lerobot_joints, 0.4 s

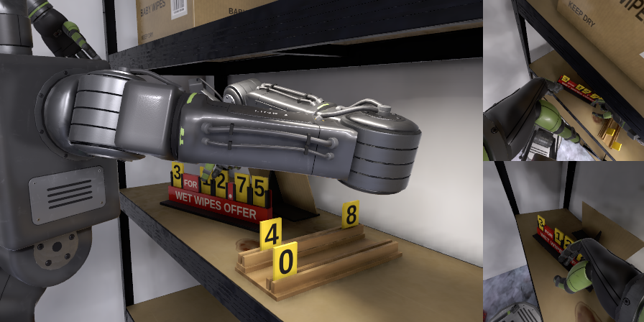R joints 73 60 -68 134 75 -57 62, 375 -78 138, -18 45 -88, 92 38 1, 31, tips 15 24 124, 24 70 125, 6 70 125, -10 40 65, -22 39 59. L joints 136 68 -66 133 121 -93 136, 271 155 385, 15 -76 -63, -75 -50 43, 96, tips 15 12 123, 21 -106 124, 4 -106 125, -13 -107 122, -28 -104 102. Torso joints 463. Base. Camera -258 -628 318, 79 58 -18, 59 -81 -1
{"right_j1.pos": 73.4, "right_j2.pos": 60.2, "right_j3.pos": -67.8, "right_j4.pos": 133.8, "right_j5.pos": 74.8, "right_j6.pos": -57.1, "right_j7.pos": 61.9, "right_grip.pos": 32, "right_thumb_x.pos": 15.2, "right_thumb_y.pos": 23.9, "right_thumb_z.pos": 124.0, "right_index_x.pos": 23.6, "right_index_y.pos": 70.1, "right_index_z.pos": 125.4, "right_middle_x.pos": 6.2, "right_middle_y.pos": 69.7, "right_middle_z.pos": 125.2, "right_ring_x.pos": -9.9, "right_ring_y.pos": 39.9, "right_ring_z.pos": 65.5, "right_little_x.pos": -21.7, "right_little_y.pos": 39.3, "right_little_z.pos": 59.2, "left_j1.pos": 135.6, "left_j2.pos": 68.0, "left_j3.pos": -66.3, "left_j4.pos": 132.8, "left_j5.pos": 121.0, "left_j6.pos": -93.4, "left_j7.pos": 136.1, "left_grip.pos": 100, "left_thumb_x.pos": 15.1, "left_thumb_y.pos": 12.0, "left_thumb_z.pos": 123.1, "left_index_x.pos": 21.1, "left_index_y.pos": -105.6, "left_index_z.pos": 124.2, "left_middle_x.pos": 4.0, "left_middle_y.pos": -106.2, "left_middle_z.pos": 125.3, "left_ring_x.pos": -12.6, "left_ring_y.pos": -106.9, "left_ring_z.pos": 121.5, "left_little_x.pos": -28.1, "left_little_y.pos": -104.4, "left_little_z.pos": 102.2, "t1.pos": 463.4, "forward.pos": 0.0, "left.pos": 0.0, "turn_left.pos": 0.0}

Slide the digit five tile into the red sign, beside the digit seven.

{"right_j1.pos": 72.8, "right_j2.pos": 57.9, "right_j3.pos": -68.3, "right_j4.pos": 135.4, "right_j5.pos": 77.0, "right_j6.pos": -56.5, "right_j7.pos": 57.6, "right_grip.pos": 32, "right_thumb_x.pos": 15.2, "right_thumb_y.pos": 24.0, "right_thumb_z.pos": 124.0, "right_index_x.pos": 24.2, "right_index_y.pos": 70.2, "right_index_z.pos": 125.3, "right_middle_x.pos": 6.2, "right_middle_y.pos": 69.7, "right_middle_z.pos": 125.2, "right_ring_x.pos": -9.9, "right_ring_y.pos": 39.5, "right_ring_z.pos": 65.0, "right_little_x.pos": -21.5, "right_little_y.pos": 39.3, "right_little_z.pos": 59.3, "left_j1.pos": 135.6, "left_j2.pos": 68.0, "left_j3.pos": -66.3, "left_j4.pos": 132.8, "left_j5.pos": 121.0, "left_j6.pos": -93.4, "left_j7.pos": 136.2, "left_grip.pos": 100, "left_thumb_x.pos": 15.1, "left_thumb_y.pos": 12.0, "left_thumb_z.pos": 123.1, "left_index_x.pos": 21.1, "left_index_y.pos": -105.6, "left_index_z.pos": 124.2, "left_middle_x.pos": 4.0, "left_middle_y.pos": -106.2, "left_middle_z.pos": 125.3, "left_ring_x.pos": -12.6, "left_ring_y.pos": -106.9, "left_ring_z.pos": 121.5, "left_little_x.pos": -28.1, "left_little_y.pos": -104.4, "left_little_z.pos": 102.2, "t1.pos": 463.5, "forward.pos": 0.0, "left.pos": -0.1, "turn_left.pos": 0.0}
